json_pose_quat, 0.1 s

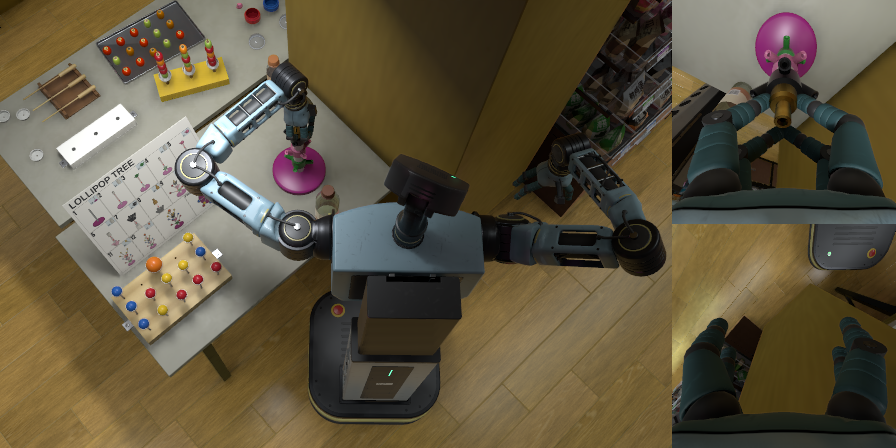R 276 -385 242, 0 0 -100, 0 100 0, 112, tips 19 -66 131, 19 66 131, -19 66 131, -19 -66 131. L 432 235 247, -5 -13 -99, 98 -22 -2, 20, tips 19 18 129, 19 -19 131, -19 -5 125, -19 5 125. Base. Camera -493 187 1897, 37 -2 -93, 1 -100 3
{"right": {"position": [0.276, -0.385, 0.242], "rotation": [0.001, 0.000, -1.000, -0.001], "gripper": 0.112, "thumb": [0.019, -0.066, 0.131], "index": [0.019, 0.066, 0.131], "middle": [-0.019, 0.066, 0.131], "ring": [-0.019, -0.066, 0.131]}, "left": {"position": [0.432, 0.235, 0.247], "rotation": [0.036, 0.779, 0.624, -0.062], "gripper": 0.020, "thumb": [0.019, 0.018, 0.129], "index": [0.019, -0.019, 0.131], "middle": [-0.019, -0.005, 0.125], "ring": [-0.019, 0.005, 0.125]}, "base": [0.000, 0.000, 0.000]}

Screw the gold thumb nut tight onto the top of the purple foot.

{"right": {"position": [0.276, -0.385, 0.243]}, "left": {"position": [0.426, 0.237, 0.247], "rotation": [0.022, 0.891, 0.448, -0.068], "gripper": 0.006, "thumb": [0.019, -0.010, 0.114], "index": [0.019, 0.024, 0.101], "middle": [-0.019, 0.021, 0.105], "ring": [-0.019, -0.021, 0.105]}}
